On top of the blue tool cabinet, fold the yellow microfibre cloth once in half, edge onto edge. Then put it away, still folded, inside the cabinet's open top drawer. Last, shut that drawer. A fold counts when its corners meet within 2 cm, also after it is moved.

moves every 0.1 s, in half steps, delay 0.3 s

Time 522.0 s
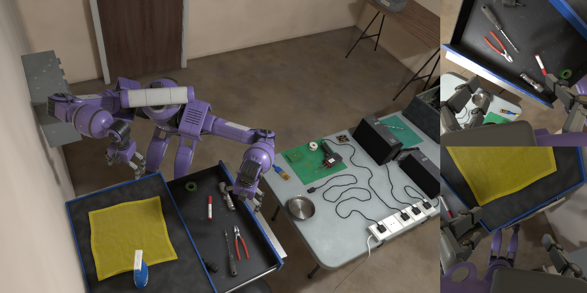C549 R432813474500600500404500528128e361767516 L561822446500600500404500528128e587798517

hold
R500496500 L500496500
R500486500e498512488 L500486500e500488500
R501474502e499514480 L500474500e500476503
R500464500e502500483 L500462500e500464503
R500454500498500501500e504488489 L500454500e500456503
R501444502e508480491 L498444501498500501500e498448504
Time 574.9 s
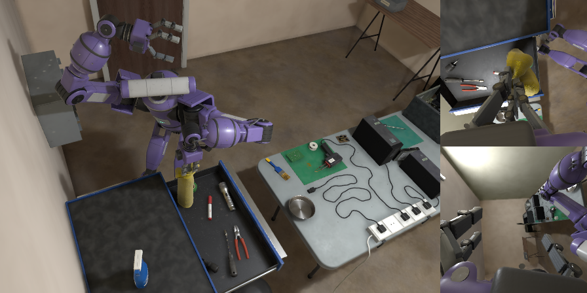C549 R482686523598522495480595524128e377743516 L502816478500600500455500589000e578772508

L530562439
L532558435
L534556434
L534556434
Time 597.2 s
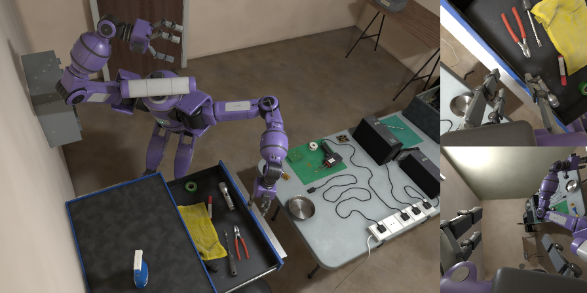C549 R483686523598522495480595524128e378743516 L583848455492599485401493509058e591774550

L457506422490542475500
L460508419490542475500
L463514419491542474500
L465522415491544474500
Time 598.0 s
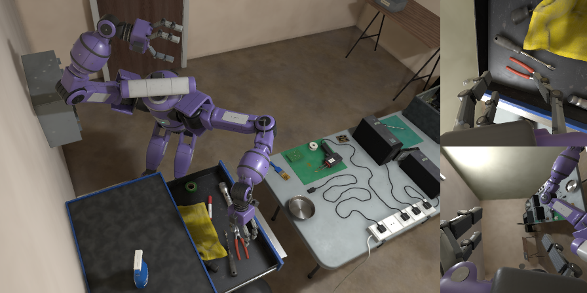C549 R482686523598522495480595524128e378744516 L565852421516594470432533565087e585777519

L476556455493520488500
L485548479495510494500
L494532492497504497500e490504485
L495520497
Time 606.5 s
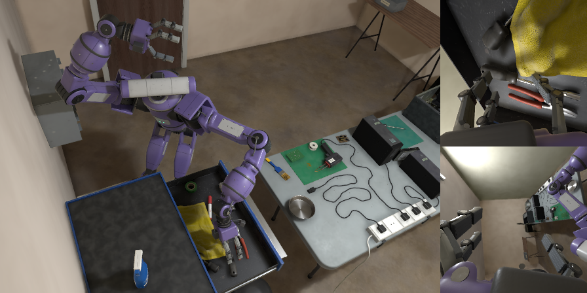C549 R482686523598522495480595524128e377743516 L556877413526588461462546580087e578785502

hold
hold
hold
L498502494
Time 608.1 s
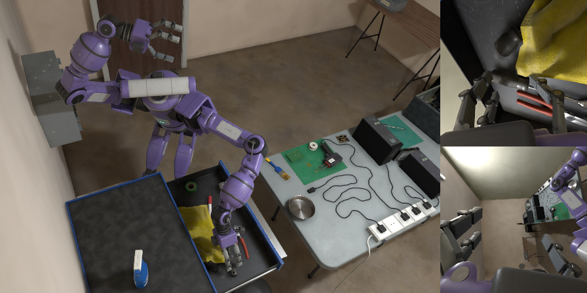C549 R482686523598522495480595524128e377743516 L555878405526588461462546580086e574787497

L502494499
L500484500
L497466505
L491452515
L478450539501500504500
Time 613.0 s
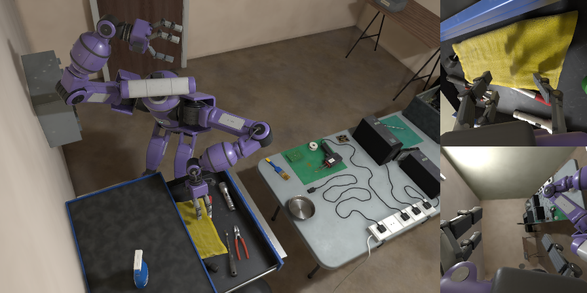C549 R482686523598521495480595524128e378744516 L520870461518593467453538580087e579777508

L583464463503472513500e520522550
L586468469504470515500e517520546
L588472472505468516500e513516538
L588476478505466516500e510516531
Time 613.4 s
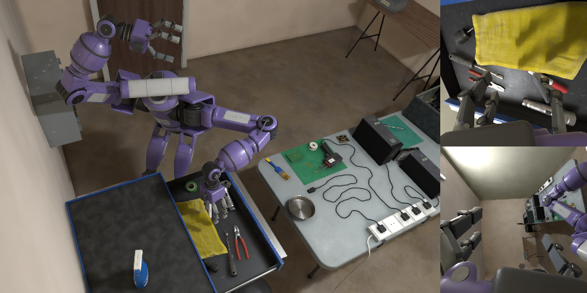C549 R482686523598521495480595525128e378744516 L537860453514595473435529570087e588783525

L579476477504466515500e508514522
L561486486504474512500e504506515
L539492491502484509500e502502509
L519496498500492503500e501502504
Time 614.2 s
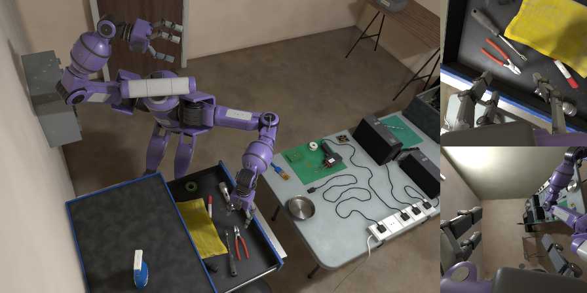C549 R483686523598522495480595524128e378744516 L563852445503598481411511544087e592788535

L506496508501496502500
L514492514502490506460
L529488526503480510460
L539486535506474513460
L543488540505470516460e507522543
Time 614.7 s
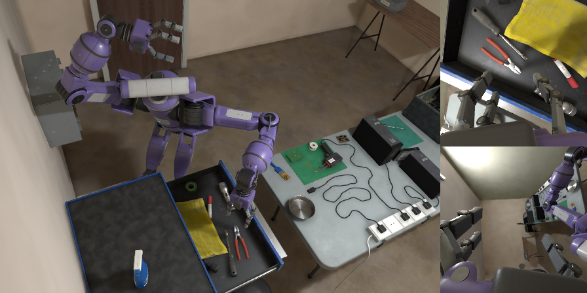C549 R482686523598522495480595524128e378744516 L564852446503598482410511543084e592789536

L542492538505468516469e506524542
L537496537505468516500e504522540
L533496535507468518500e502518532
L533498535507468518500e501516530
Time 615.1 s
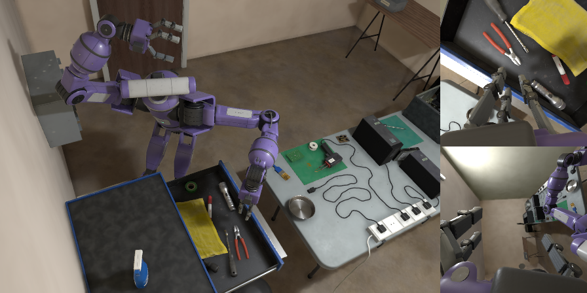C549 R482686523598522495480595524128e378744516 L570849452498599484404503529025e594792544

L535498533505468516500e501516536
L537500537505470516500e499514534
L540502540505470516500e499500540
L547512545507468518500e497484541
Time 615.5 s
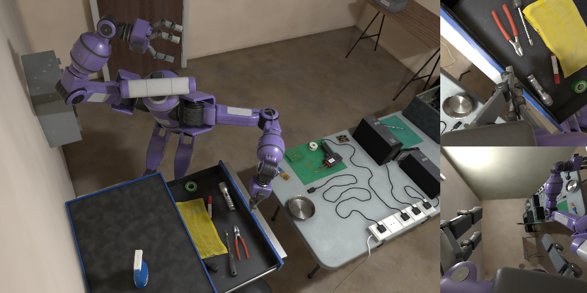C549 R482686523598522495480595524128e378744516 L579848461487598487401487502000e594796553

L552522545507468518500e496470539
L555540545507470515500e493462536
L551556541506472513500e493456526
L529580523503480510500e494454502
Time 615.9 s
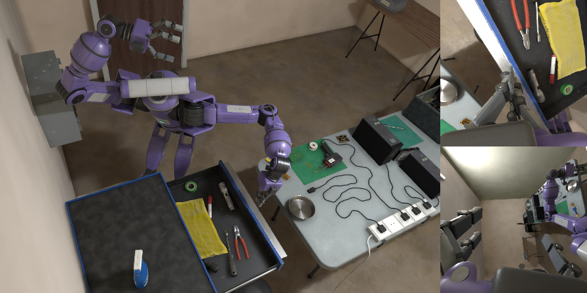C549 R482686523598521495480595524128e378743516 L588849469477596487406475478000e594797561

L503592503501490504500e498460478
L481572490e499468470
L468540482e497470471
L461518483e496470473
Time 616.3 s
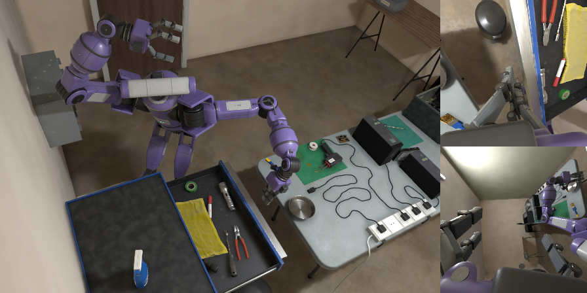C549 R482686523598522495480595524128e378744516 L598861478470594485415466459000e593788566

L459508482e495472475
L453504477e497480477
L448502470
L431500463
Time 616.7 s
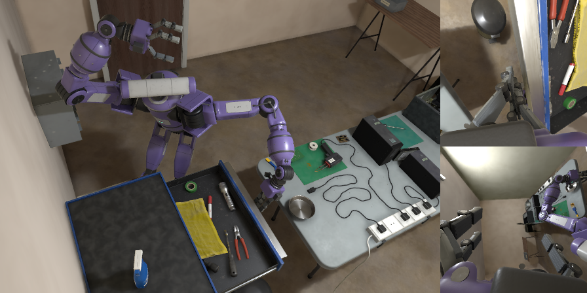C549 R482686523598522495480595525128e378744516 L592872475470594485416466457000e592781559

L423498459
L416498457
L416498457
L416498457
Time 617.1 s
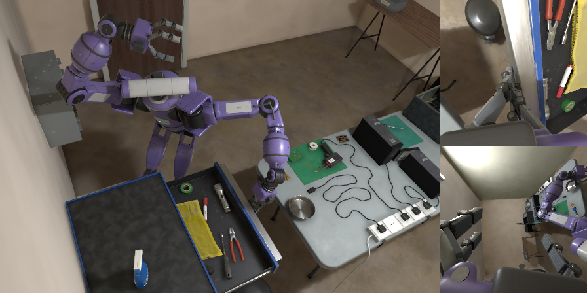C549 R483686523597522495480595524128e378744516 L582873469470594485416467457000e592778554

L416498457
L415498456
L415498456
L415498456498500501500
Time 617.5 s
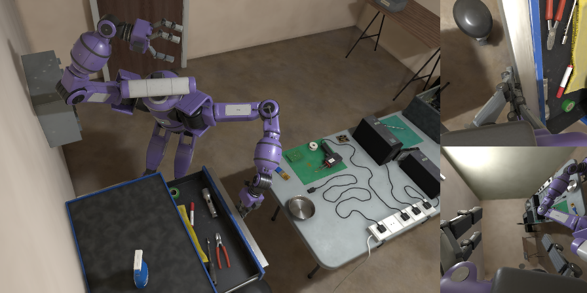C549 R483686523597522495480595524128e378744516 L565873461471594485416467457000e591777545

L416498457
L416498457
L416498457
L422498461
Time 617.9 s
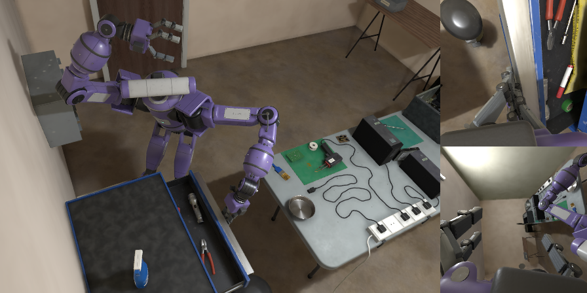C549 R483686523597522495480595524128e378744516 L548873452470594485416467457000e589777533

L430498464
L443498471
L454496475
L468498482
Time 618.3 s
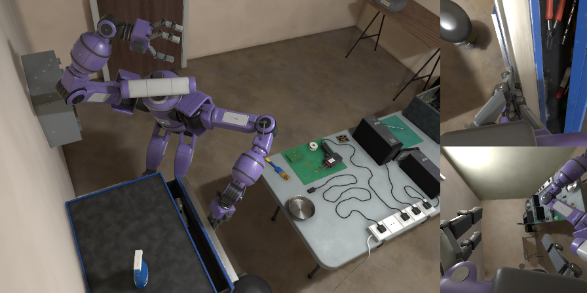C549 R483686523597522495480595524128e378744516 L531873443470594485416467457000e586779520

L473498486
L478496489
L481498490
L485498491
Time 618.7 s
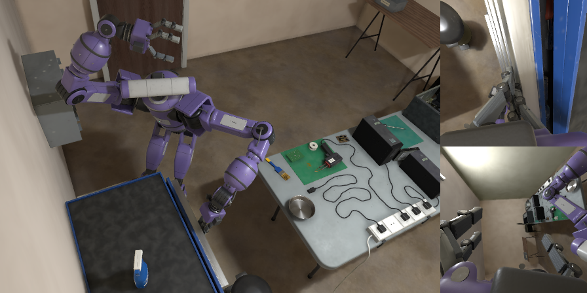C549 R483686523597522495480595524128e378744516 L521873438470594485416467457000e582781511

L489496493
L495498497
hold
hold
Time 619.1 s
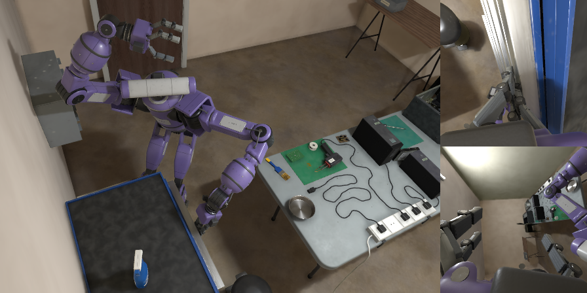C549 R483686523598522495480595524128e378744516 L517873436470594485416466457000e581781508

hold
hold
hold
L513496507
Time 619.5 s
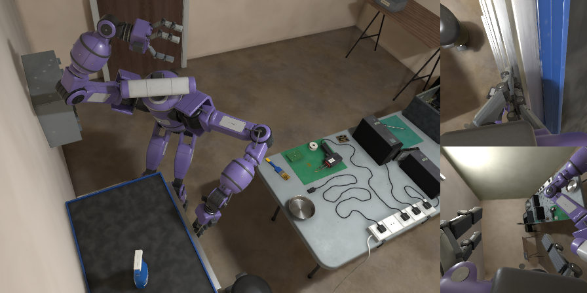C549 R482686523598522495480595524128e378744516 L516873436470594485416466457000e581781508

L530492514500500500510
L551478525502500499507
L566460534503500497535
L567440535504500492500
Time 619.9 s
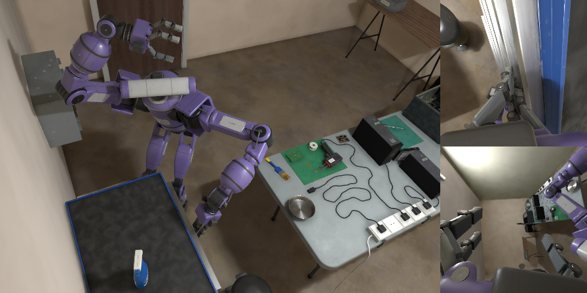C549 R482686523598522495480595524128e378744516 L517873436470594485416466457000e581781509

L559426532507500487540e519496552
L547416523510500481540
L534416516512500480540
L523436509509500482540
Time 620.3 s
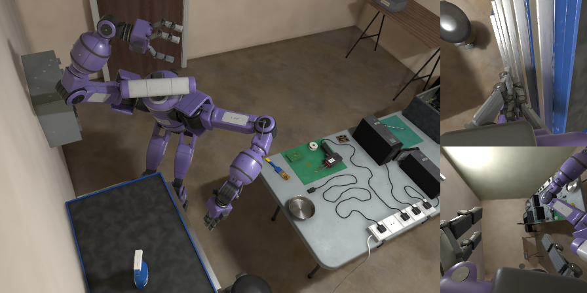C549 R483686523598522495480595524128e378744516 L530865443473595486415469457003e586778521

L511458504507500489540
L503480500505500493536
L499494498
hold
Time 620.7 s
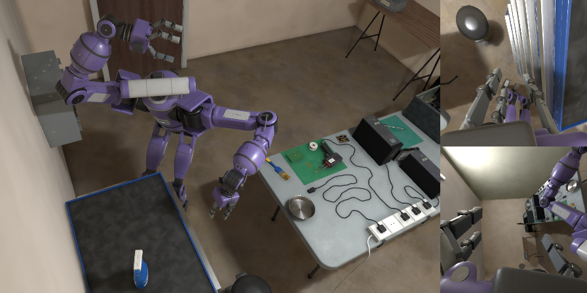C549 R482686523598522495480595524128e378744516 L539848447485599492412483455054e587777526

hold
hold
hold
hold
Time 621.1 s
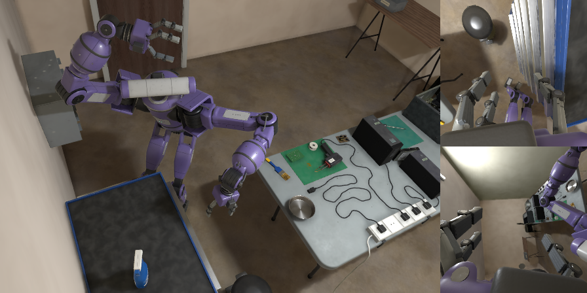C549 R482686523598522495480595524128e378744516 L539845447488599494412487455090e587777525

hold
hold
hold
hold
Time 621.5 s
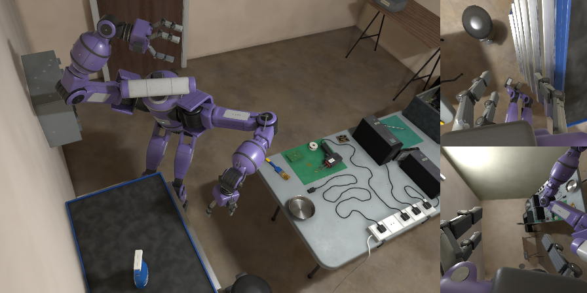C549 R482686523598522495480595524128e378744516 L539845447488599494412487455090e587777524

hold
hold
hold
hold
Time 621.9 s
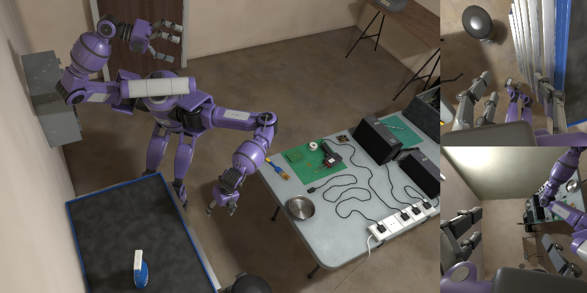C549 R482686523598522495480595524128e378744516 L539845447488599494412487455090e587777524

done
